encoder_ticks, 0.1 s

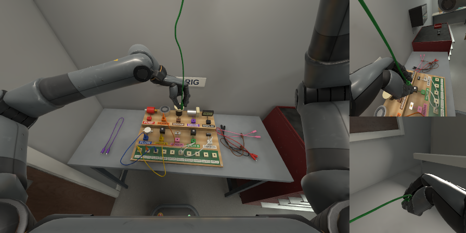R joints 78 46 -9 112 69 -58 1, 526 -26 772, 73 53 -43, 1 62 79, 3, tips 16 35 123, 24 56 124, 6 53 124, -14 43 56. L joints 71 59 -55 120 96 -58 27, 484 -28 315, -28 -19 -94, -59 81 1, 10, tips 17 -33 124, 25 -59 125, 6 -60 124, -13 -40 67. Torso joints 750. Base. Head 0 49. Camera 129 0 643, 66 0 -75, 0 -100 0
2938,2572,1941,3318,2828,1393,2055,3,16,35,123,24,56,124,6,53,124,-14,43,56,2855,2724,1417,3417,3140,1389,2354,10,17,-33,124,25,-59,125,6,-60,124,-13,-40,67,750,0,0,2048,2048,2601

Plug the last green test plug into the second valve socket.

2938,2572,1941,3318,2828,1393,2055,0,19,49,118,23,44,119,6,52,123,-13,43,56,2855,2724,1418,3417,3140,1389,2354,2,17,-37,124,24,-54,125,6,-55,124,-13,-41,66,750,0,0,2048,2048,2601
